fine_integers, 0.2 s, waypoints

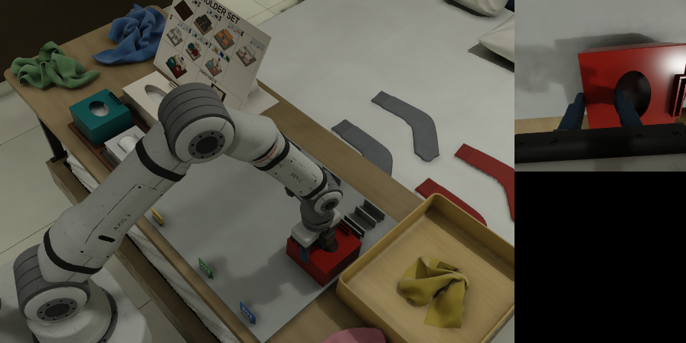R 566 -165 76, 0 0 -100, 100 2 0, 42. Camera 32 -579 1145, 43 49 -76, 76 -66 0
56587,-16458,7568,22028,22367,-36,4162

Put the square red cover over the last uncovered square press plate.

56435,-16047,8987,22025,22365,1,2876
